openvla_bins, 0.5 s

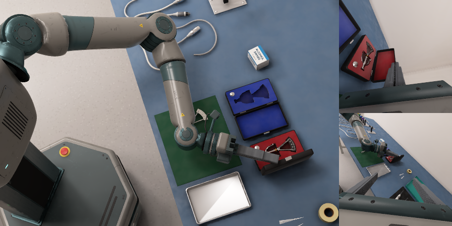R 75 359 1258, 61 -40 69, 79 29 -53, 128. L 299 131 1473, 96 24 -14, -7 -28 -96, 2. Camera 2335, -11 -39 -92

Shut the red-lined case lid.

128 128 128 128 128 128 255 124 117 135 89 143 127 0
